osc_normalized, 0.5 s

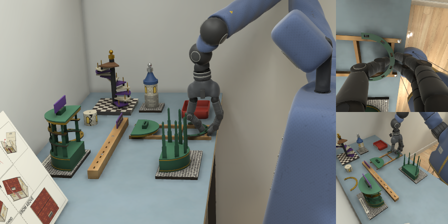R 508 -182 824, -5 -2 -100, -91 -42 6, 8, tips 0 -16 176, 15 14 178, -15 14 178. Base. Camera -379 1403 1543, 52 -79 -34, -84 -54 -4

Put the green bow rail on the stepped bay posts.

[-0.034, 0.125, 0.356, 0.000, 0.000, 0.000, 1.00, 0.000, 0.000, 0.000, 0.000, 0.000, 0.000, 0.000, 0.000, 0.000, 0.000, 0.000, 0.000]
